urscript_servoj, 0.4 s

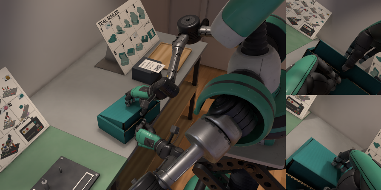R joints 93 13 -103 114 34 -102 114, 443 46 839, 19 -4 -98, 96 -20 20, 55, tips 15 16 124, 21 85 125, 4 87 125, -12 82 121, -28 82 109. L joints 57 57 -113 123 113 65 13, 399 59 789, 49 -84 -24, -87 -46 -16, 0, tips 15 -52 121, 24 -47 125, 5 -39 120, -10 -41 60, -21 -40 54. Torso joints 203. Base. Camera 12 793 1635, 36 -68 -64, -89 -46 -1
servoj([1.6153, 0.2282, -1.7915, 1.9956, 0.5868, -1.7725, 1.9974]) # right
rq_move(110) # right
set_thumb([0.015, 0.016, 0.124]) # right
set_index([0.021, 0.085, 0.125]) # right
set_middle([0.004, 0.087, 0.125]) # right
set_ring([-0.012, 0.082, 0.121]) # right
set_little([-0.028, 0.082, 0.109]) # right
servoj([0.9956, 1.0002, -1.9658, 2.1435, 1.9743, 1.1302, 0.2306]) # left
rq_move(255) # left
set_thumb([0.015, -0.052, 0.121]) # left
set_index([0.024, -0.047, 0.125]) # left
set_middle([0.005, -0.039, 0.120]) # left
set_ring([-0.010, -0.041, 0.060]) # left
set_little([-0.021, -0.040, 0.054]) # left
set_torso([0.203])
set_base([0.000, 0.000, 0.0000])

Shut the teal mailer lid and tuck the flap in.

servoj([1.6019, 0.2351, -1.7867, 2.0280, 0.5928, -1.7888, 2.0141]) # right
rq_move(70) # right
set_thumb([0.015, 0.002, 0.124]) # right
set_index([0.021, 0.093, 0.125]) # right
set_middle([0.004, 0.092, 0.125]) # right
set_ring([-0.012, 0.093, 0.121]) # right
set_little([-0.028, 0.093, 0.108]) # right
set_thumb([0.016, -0.046, 0.123]) # left
set_index([0.023, -0.048, 0.125]) # left
set_middle([0.006, -0.048, 0.124]) # left
set_ring([-0.010, -0.040, 0.065]) # left
set_little([-0.021, -0.039, 0.057]) # left
